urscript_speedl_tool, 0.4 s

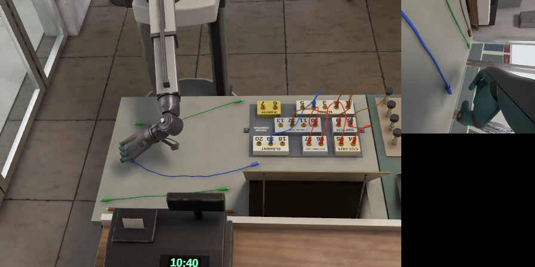R -405 1433 1150, -59 65 49, -64 0 -77, 12, tips 17 26 104, 18 69 106, 6 36 87, -8 31 78, -19 32 71. Base. Camera 1484, -7 76 64, 100 9 0

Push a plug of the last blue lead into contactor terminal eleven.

speedl(in_tool([0.060, 0.005, 0.061, -0.03, -0.01, -0.02]), a=5)
rq_move(236)
set_thumb([0.000, 0.012, -0.004])
set_index([0.001, -0.011, -0.005])
set_middle([0.000, -0.002, -0.003])
set_ring([0.001, 0.000, -0.003])
set_little([0.002, 0.000, -0.004])
set_base([0.000, 0.000, 0.000])
